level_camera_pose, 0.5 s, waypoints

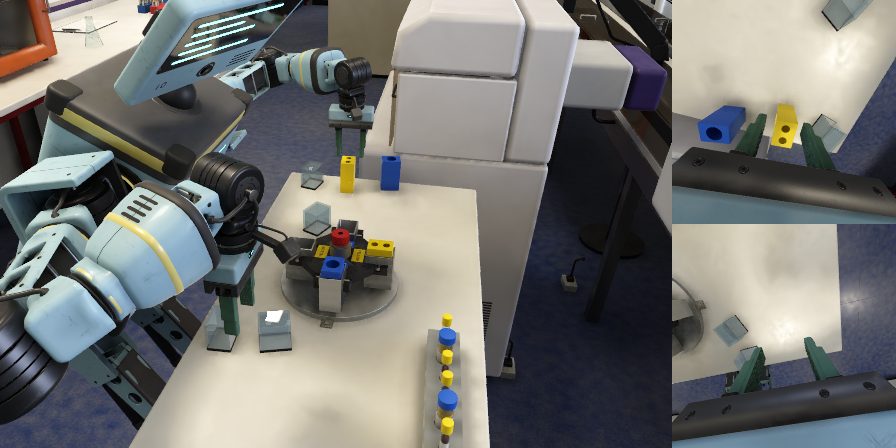R -133 530 628, 0 100 1, -19 1 -98, 55. L 46 597 1356, 0 100 0, -99 0 12, 48. Base. Camera 727, 1 52 86, 100 -1 0
R467633407500600501481501402055 L511649589500600500401500512048 B500500500

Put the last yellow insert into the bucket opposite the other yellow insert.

L510652598500600500401500512048
